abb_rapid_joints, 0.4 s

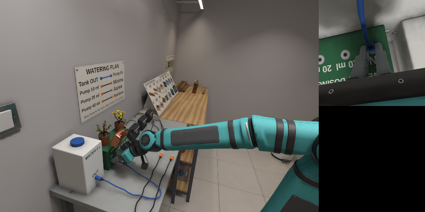R joints 30 -13 128 34 18 -40, 599 -262 904, 75 -23 -62, 30 96 0, 13. Camera 435 368 1420, -4 -93 -35, -100 2 6
MoveAbsJ [29.5,-13.3,127.7,33.6,17.7,-40.1], vmax, fine, tool0;
g_MoveTo 13.3;

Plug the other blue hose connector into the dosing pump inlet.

MoveAbsJ [29.6,-13.5,127.7,33.6,17.7,-40.1], vmax, fine, tool0;
g_MoveTo 32.3;
